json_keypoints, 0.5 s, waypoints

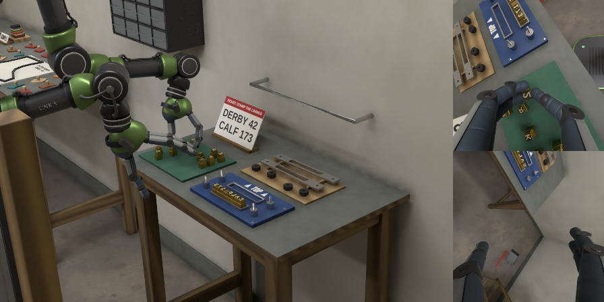R 361 -230 229, 67 -2 -74, 74 -2 67, 126, tips 0 -75 146, 12 74 147, -12 74 147. L 445 253 77, 29 -41 -87, -95 0 -32, 6, tips 0 12 144, 12 -8 145, -12 -14 146. Base. Camera 348 -1615 888, 10 91 -41, 99 -13 -4
{"right": {"points": [280.4, -227.7, 318.2, 306.8, -228.6, 180.2, 415.0, -232.0, 278.4], "thumb": [0.0, -74.9, 145.6], "index": [11.5, 73.7, 146.7], "middle": [-11.5, 73.7, 146.7]}, "left": {"points": [409.9, 302.2, 180.8, 432.7, 253.4, 72.8, 457.2, 253.3, 81.1], "thumb": [0.0, 12.0, 144.5], "index": [11.5, -8.3, 144.8], "middle": [-11.5, -13.6, 146.4]}, "base": [0.0, 0.0, 0.000]}

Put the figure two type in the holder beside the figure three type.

{"right": {"points": [281.4, -228.1, 317.7, 307.8, -228.9, 179.8, 416.0, -232.3, 277.9], "index": [11.5, 73.6, 146.8], "middle": [-11.5, 73.6, 146.8]}, "left": {"points": [500.7, 151.6, 194.1, 519.6, 110.9, 82.3, 539.1, 112.6, 86.8], "thumb": [0.0, 8.8, 142.7], "index": [11.5, -8.2, 144.9], "middle": [-11.5, -7.6, 144.5]}, "base": [0.0, -0.1, 0.000]}
